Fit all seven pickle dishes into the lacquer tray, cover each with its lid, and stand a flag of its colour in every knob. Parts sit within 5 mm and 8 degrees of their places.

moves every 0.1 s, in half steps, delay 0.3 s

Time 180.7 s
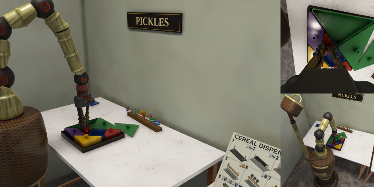C518 R417663617499600501563500578020e383498593

R499504498
R500508500500498500500
R500508500
R499508498
R497508497
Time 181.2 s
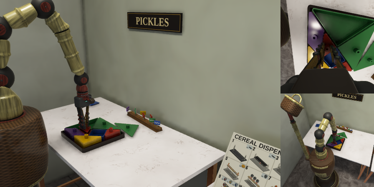C518 R417664617499600500562500579020e383499593

R498508499
R498508499
R498506499500500500516
R499502498
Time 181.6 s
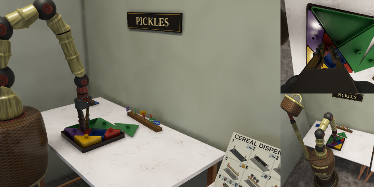C518 R418666617499600500562500579020e385500594

hold
hold
hold
hold
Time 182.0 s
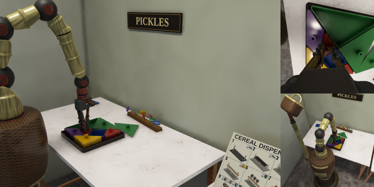C518 R418668617499600500562500579020e386502595

hold
hold
hold
hold
